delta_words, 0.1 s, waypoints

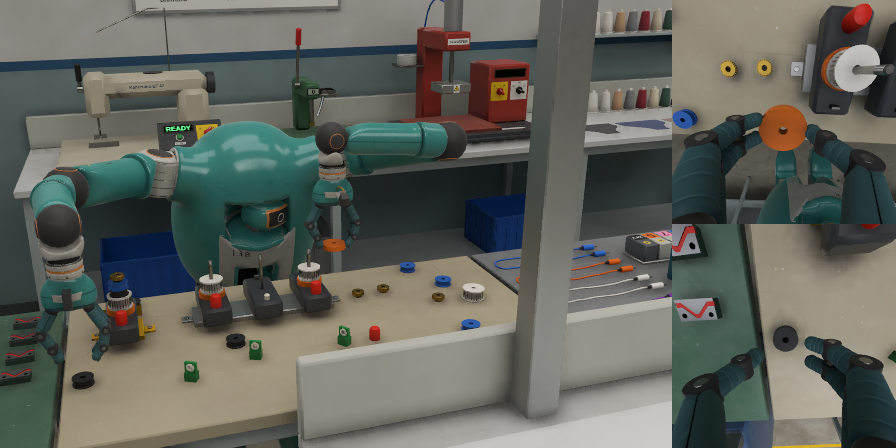R -461 624 1135, 1 100 0, 96 -1 29, 45, tips 0 -32 145, 12 31 147, -12 31 147. L -13 573 1545, 0 100 -1, -96 0 -30, 45, tips 0 31 145, 12 -31 146, -12 -31 147. Base. Camera 688, 0 33 95, 100 1 0

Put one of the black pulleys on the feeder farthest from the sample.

R right 1 tipaway 0 open 1t500500500i500500500m500500500 L left 53 up 32 near 40 tipright 1 close 14t500483495i500513497m500513497 B500501500
